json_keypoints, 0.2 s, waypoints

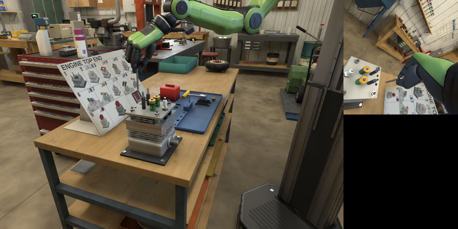R 728 -186 1088, 21 -28 -94, 94 33 12, 0, tips 15 38 124, 16 56 125, 6 44 74, -10 40 66. Base. Camera 917 481 1240, -38 -83 -42, -91 42 -1
{"arm": {"points": [702.0, -152.5, 1200.1, 718.2, -188.9, 1086.4, 737.0, -182.3, 1088.8], "thumb": [14.9, 38.0, 124.3], "index": [16.0, 55.9, 125.4], "middle": [6.4, 43.6, 74.1], "ring": [-9.9, 39.9, 66.3]}, "base": [0.0, 0.0, 0.000]}

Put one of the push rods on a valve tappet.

{"arm": {"points": [720.4, -121.0, 1171.0, 741.4, -157.3, 1058.1, 759.7, -149.5, 1060.8], "thumb": [15.0, 39.8, 123.7], "index": [17.0, 52.9, 124.4], "middle": [5.7, 43.4, 73.8], "ring": [-10.0, 39.7, 66.5]}}
